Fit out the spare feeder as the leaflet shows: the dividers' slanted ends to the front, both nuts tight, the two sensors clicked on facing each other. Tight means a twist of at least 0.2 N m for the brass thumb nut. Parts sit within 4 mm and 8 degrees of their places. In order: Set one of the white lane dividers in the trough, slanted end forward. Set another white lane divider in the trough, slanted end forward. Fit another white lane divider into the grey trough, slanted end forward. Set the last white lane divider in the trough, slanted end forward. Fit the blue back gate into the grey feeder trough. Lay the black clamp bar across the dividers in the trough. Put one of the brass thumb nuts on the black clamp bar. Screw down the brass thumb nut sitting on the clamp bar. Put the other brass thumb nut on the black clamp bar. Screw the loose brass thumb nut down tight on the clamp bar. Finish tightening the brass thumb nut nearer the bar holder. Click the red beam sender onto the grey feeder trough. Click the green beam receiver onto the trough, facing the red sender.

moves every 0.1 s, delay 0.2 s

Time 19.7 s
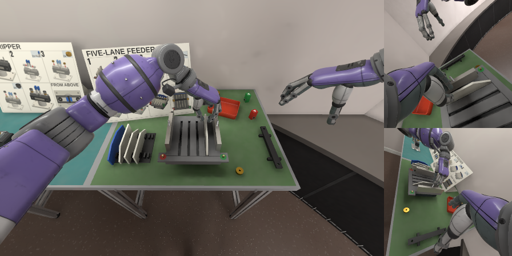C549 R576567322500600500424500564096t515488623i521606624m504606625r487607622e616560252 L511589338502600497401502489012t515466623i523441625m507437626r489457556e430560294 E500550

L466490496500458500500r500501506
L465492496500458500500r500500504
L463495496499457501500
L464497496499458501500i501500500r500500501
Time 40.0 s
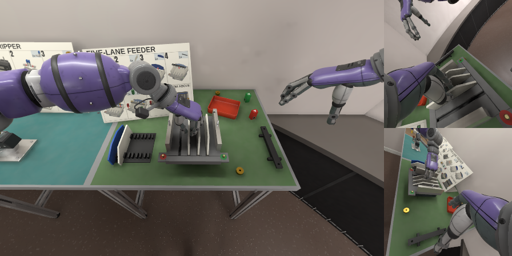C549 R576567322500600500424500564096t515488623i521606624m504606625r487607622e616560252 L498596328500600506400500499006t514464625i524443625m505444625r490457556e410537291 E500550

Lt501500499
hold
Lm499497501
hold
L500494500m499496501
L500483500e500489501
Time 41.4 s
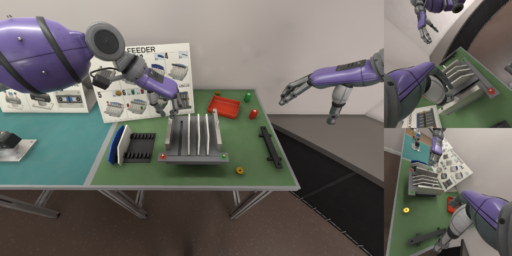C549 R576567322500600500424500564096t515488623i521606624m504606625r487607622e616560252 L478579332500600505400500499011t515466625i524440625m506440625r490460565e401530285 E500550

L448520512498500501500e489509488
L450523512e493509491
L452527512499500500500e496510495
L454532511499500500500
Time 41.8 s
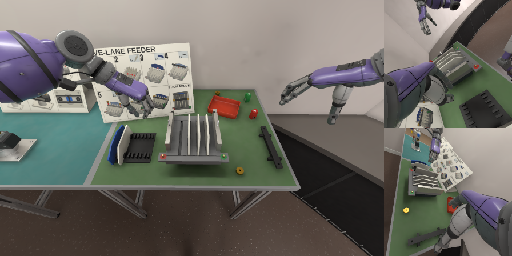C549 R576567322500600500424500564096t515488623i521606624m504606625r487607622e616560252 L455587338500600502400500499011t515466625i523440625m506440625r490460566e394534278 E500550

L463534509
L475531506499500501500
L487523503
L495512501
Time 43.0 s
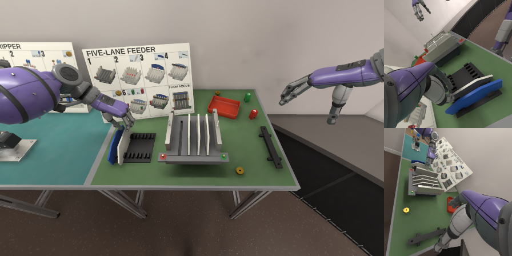C549 R576567322500600500424500564096t515488623i521606624m504606625r487607622e616560252 L434608341500600500400500499011t515466625i523440625m506440625r490460566e394543276 E500550

L500509500
hold
hold
Lt500497500i500503500m500503500
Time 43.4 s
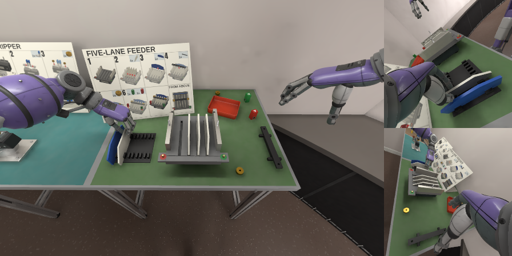C549 R576567322500600500424500564096t515488623i521606624m504606625r487607622e616560252 L434613341500600500400500499011t515466625i523440625m506440625r490460566e395545276 E500550

Lt500494500i500505500m500505500
L500501500i500505500
Lt500495500i500505500m500505500
Lt500496498i500502499m500502499
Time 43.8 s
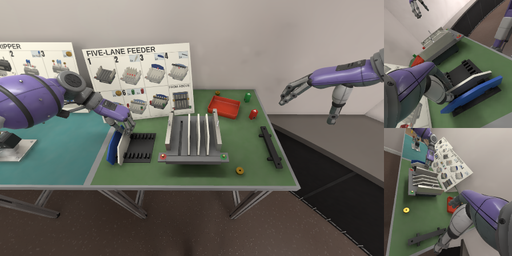C549 R576567322500600500424500564096t515488623i521606624m504606625r487607622e616560252 L434613341500600500400500499005t515463625i524443626m506443625r490460566e395546276 E500550

Lt501488495i499505497m500505497r500500498
Lt502480492i498509496m500508495r500500497
L500500500t503478491i498510496m500509495
Lr500500497
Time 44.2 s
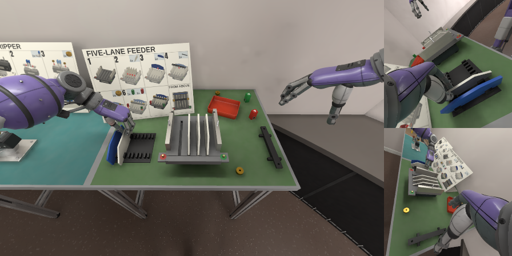C549 R576567322500600500424500564096t515488623i521606624m504606625r487607622e616560252 L434613341500600500400500499002t515462624i524445625m506445625r490460565e395546276 E500550

Lt502480492r500500497
hold
Lr500500497
hold
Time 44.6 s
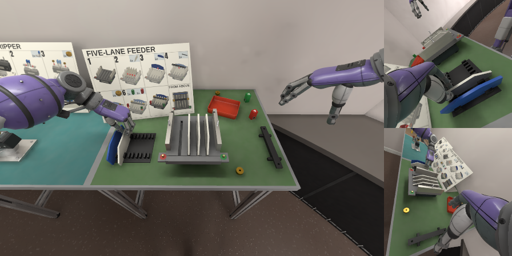C549 R576567322500600500424500564096t515488623i521606624m504606625r487607622e616560252 L434613341500600500400500499001t515461624i524445625m507445625r490460561e395546276 E500550

hold
Lr500499498
hold
hold
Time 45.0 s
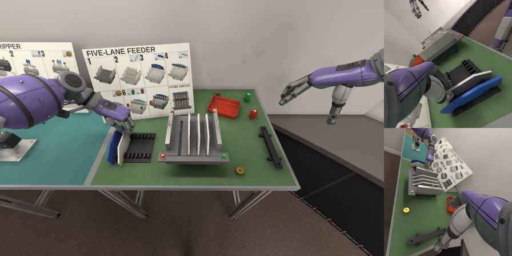C549 R576567322500600500424500564096t515488623i521606624m504606625r487607622e616560252 L434613341500600500400500499001t515461624i524445625m507445625r490460559e395546276 E500550

Lt503480492r500499499
hold
hold
Lr500499499
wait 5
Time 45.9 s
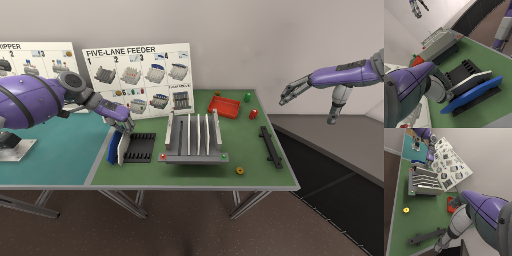C549 R576567322500600500424500564096t515488623i521606624m504606625r487607622e616560252 L434613341500600500400500499001t516461624i524445625m507445625r490457556e395546276 E500550

hold
hold
hold
hold
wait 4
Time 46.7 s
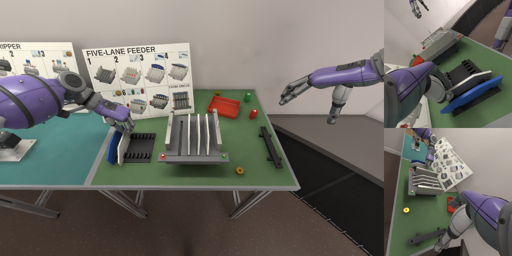C549 R576567322500600500424500564096t515488623i521606624m504606625r487607622e616560252 L434613341500600500400500499001t516461624i524445625m507445625r490457556e395546276 E500550

hold
hold
hold
hold
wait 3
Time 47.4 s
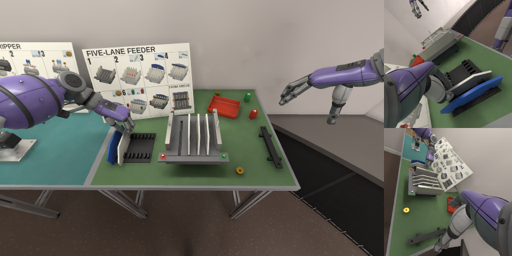C549 R576567322500600500424500564096t515488623i521606624m504606625r487607622e616560252 L434613341500600500400500499001t516461624i524445625m507445625r490457556e395546276 E500550

hold
hold
hold
hold
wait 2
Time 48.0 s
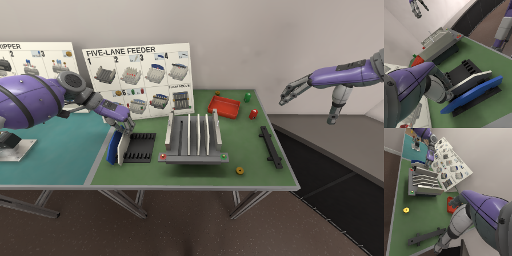C549 R576567322500600500424500564096t515488623i521606624m504606625r487607622e616560252 L434613341500600500400500499001t516461624i524445625m507445625r490457556e395546276 E500550

hold
hold
hold
hold
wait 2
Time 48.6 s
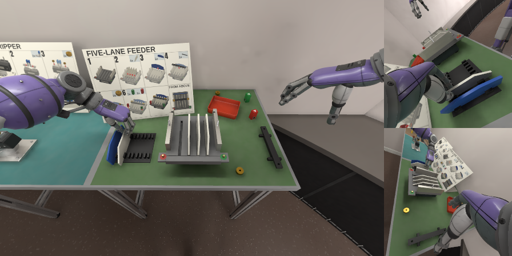C549 R576567322500600500424500564096t515488623i521606624m504606625r487607622e616560252 L434613341500600500400500499001t516461624i524445625m507445625r490457556e395546276 E500550

L500490500e498492501
L501478500
L505470500
L512466500500501500500
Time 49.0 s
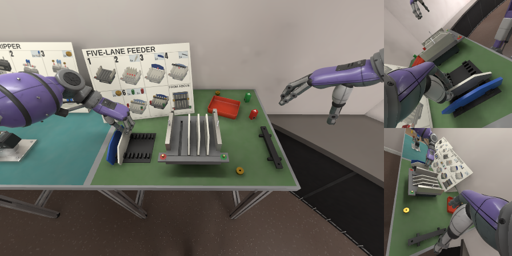C549 R576567322500600500424500564096t515488623i521606624m504606625r487607622e616560252 L434611341500600500400500499001t516461624i524445625m507445625r490457556e394544276 E500550

L522461500
L531457499501500500500e501482505
L537457499501500500500e504481507
L539459499501501500500e508484510
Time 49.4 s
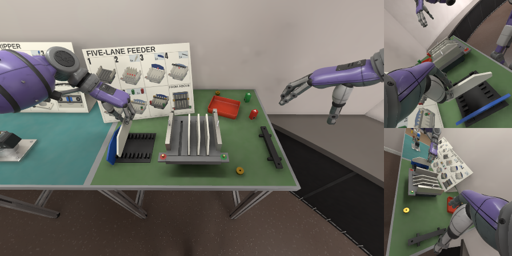C549 R576567322500600500424500564096t515488623i521606624m504606625r487607622e616560252 L440596341500600501400500500001t516461624i524445625m507445625r490457556e393539276 E500550

L541461499e512485514
L542465499501500499500e513485514
L545468499e517486517
L547474499e520487517
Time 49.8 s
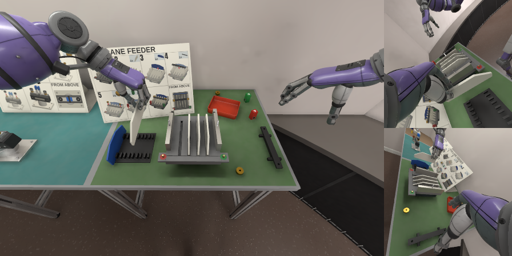C549 R576567322500600500424500564096t515488623i521606624m504606625r487607622e616560252 L459576341499600503400499501001t516461624i524445625m507445625r490457556e396531280 E500550

L550487499501501500500e524492519
L551502499e525498519
L540525499501500500500e519509514
L526539500502500499500e512517508
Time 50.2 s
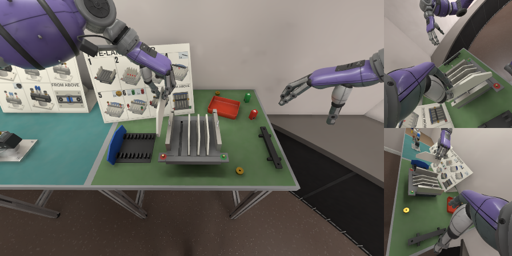C549 R576567323500600500424500564096t515488623i521606624m504606625r487607622e616560252 L480568341499600504400499501001t516461624i524445625m507445625r490457556e405526288 E500550

L513542500e507519504
L504536500
L501520500t504481492m498510495
L500507499
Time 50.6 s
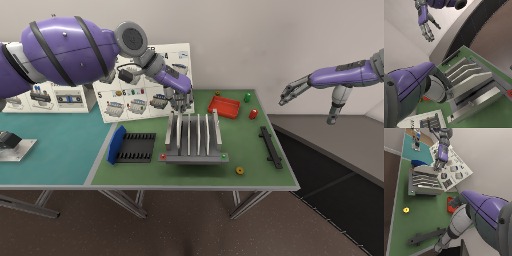C549 R576567322500600500424500564096t515488623i521606624m504606625r487607622e616560252 L490581340500600505400500501001t516461624i524445625m507445625r490457556e412531292 E500550

hold
hold
Lt503481492i497511496m500508496
hold
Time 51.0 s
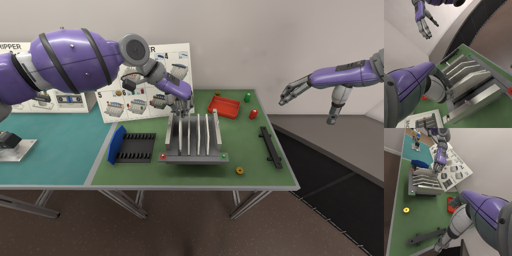C549 R576567323500600500424500564096t515488623i521606624m504606625r487607622e616560252 L490587340500600506400500501001t516461624i524445625m506445625r490457556e412534292 E500550

hold
hold
hold
hold
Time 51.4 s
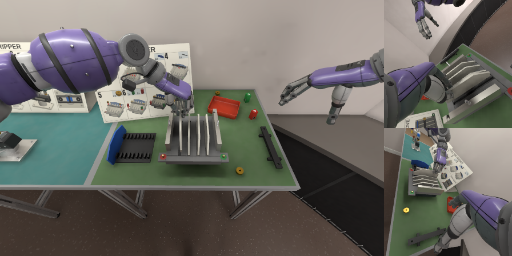C549 R576567322500600500424500564096t515488623i521606624m504606625r487607622e616560252 L490587340500600506400500501001t516460624i524444626m506445625r490457556e412534292 E500550

hold
hold
hold
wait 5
Lt502482493i498512495
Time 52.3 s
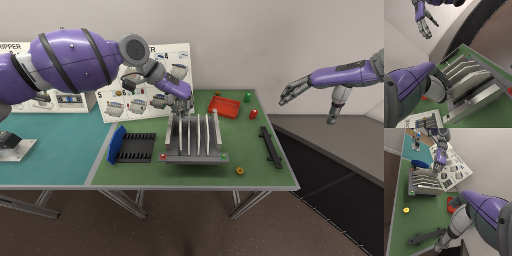C549 R576567322500600500424500564096t515488623i521606624m504606625r487607622e616560252 L490587340500600506400500501001t516460624i524444626m507445625r490457556e411534292 E500550

hold
hold
hold
hold
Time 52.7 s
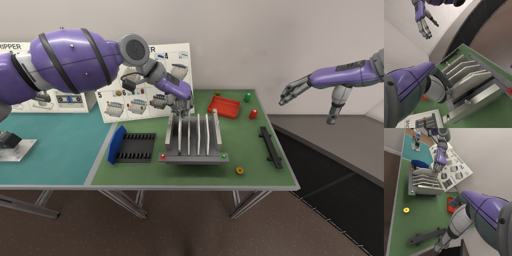C549 R576567322500600500424500564096t515488623i521606624m504606625r487607622e616560252 L490587340500600506400500501001t516461624i524445625m507445625r490457556e411534292 E500550

hold
hold
hold
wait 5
L500506500498502500500
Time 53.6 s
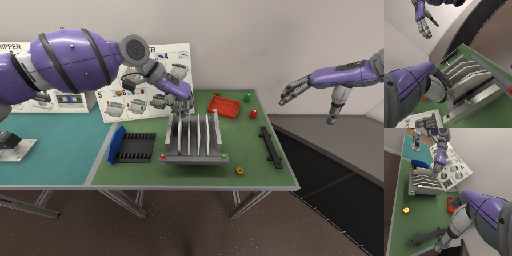C549 R576567322500600500424500564096t515488623i521606624m504606625r487607622e616560252 L490587340500600506400500501001t516461624i525445625m507445625r490457556e412534292 E500550

L500511500496503501500
L500512500
L500509500
L500508500
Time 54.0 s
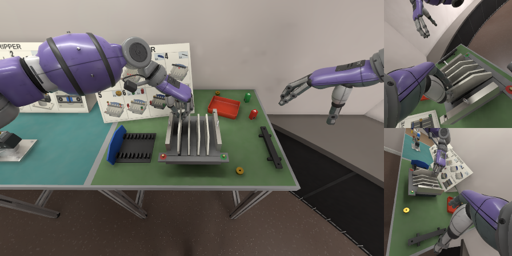C549 R576567322500600500424500564096t515488623i521606624m504606625r487607622e616560252 L490590340499600502400499504001t516461624i525445625m507445625r490457556e413536293 E500550

L500507500
L500505498
L500502497
L500502498499500500500
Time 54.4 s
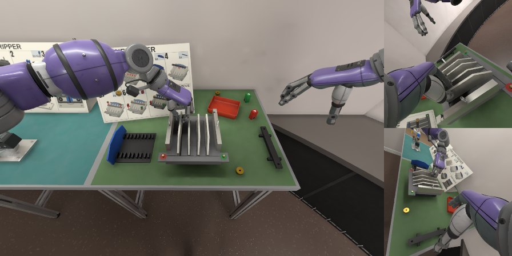C549 R576567323500600500424500564096t515488623i521606624m504606625r487607622e616560252 L490593340499600502400499504001t516461624i525445625m507445625r490457556e414537293 E500550

L500503500498500500500
L500505501497501500500
L500505502497500500500
L500507502497500500500
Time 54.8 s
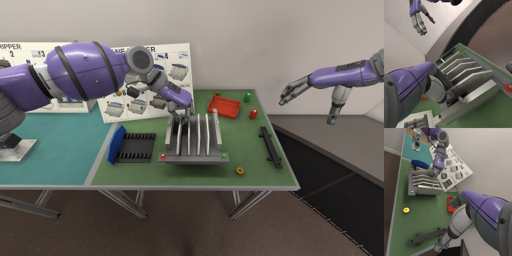C549 R576567323500600500424500564096t515488623i521606624m504606625r487607622e616560252 L490594340499600500400499504001t516461624i525445625m507445625r490457556e414538293 E500550

L499508501
L500503501499500500500
hold
hold
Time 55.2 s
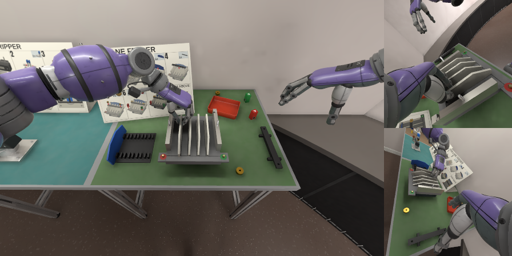C549 R576567322500600500424500564096t515488623i521606624m504606625r487607622e616560252 L490596340500600497400500504001t516461624i525445625m507445625r490457556e416540294 E500550

hold
hold
hold
hold
hold
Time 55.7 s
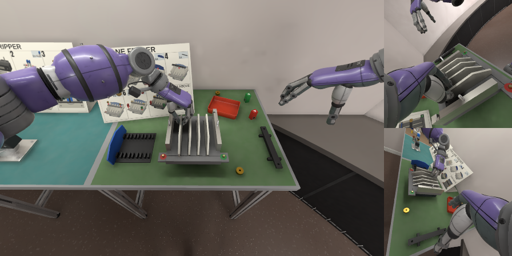C549 R576567323500600500424500564096t515488623i521606624m504606625r487607622e616560252 L490596340500600496400500504001t516461624i525445625m507445625r490457556e416540294 E500550

hold
hold
hold
hold
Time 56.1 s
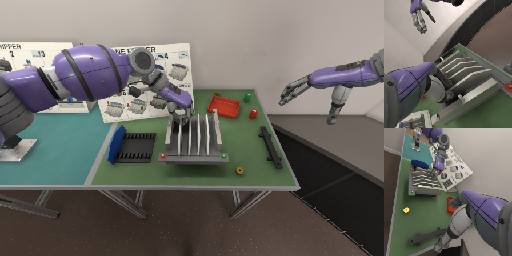C549 R576567323500600500424500564096t515488623i521606624m504606625r487607622e616560252 L490596340500600496400500504001t516461624i525445625m507445625r490457556e416540294 E500550

hold
hold
hold
hold
hold
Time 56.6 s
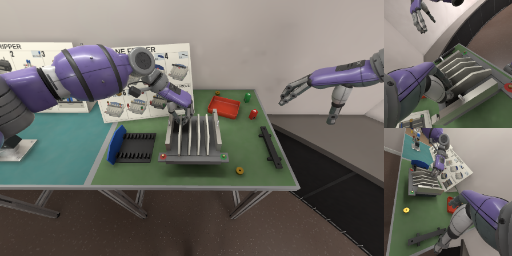C549 R576567323500600500424500564096t515488623i521606624m504606625r487607622e616560252 L490596340500600496400500504001t516461624i525445625m507445625r490457556e416540294 E500550

hold
hold
hold
Lt501482493
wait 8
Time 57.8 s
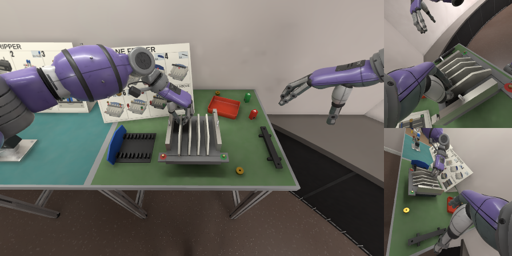C549 R576567323500600500424500564096t515488623i521606624m504606625r487607622e616560252 L490596340500600496400500504001t516461624i525445625m507445625r490457556e416540294 E500550

hold
hold
hold
hold
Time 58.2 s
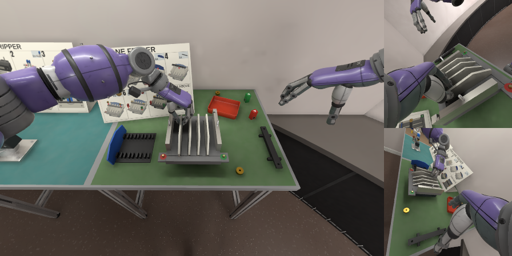C549 R576567323500600500424500564096t515488623i521606624m504606625r487607622e616560252 L490596340500600496400500504001t516461624i525445625m507445625r490457556e416540294 E500550

hold
hold
L500502500504500500500
L500502500508500499500
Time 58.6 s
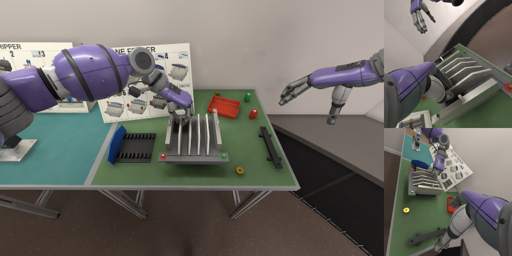C549 R576567323500600500424500564096t515488623i521606624m504606625r487607622e616560252 L490596340500600496400500504001t516461624i525445625m507445625r490457556e416540294 E500550

L499502500506500500500
L500502501503500500500
L500502501e499497500
hold
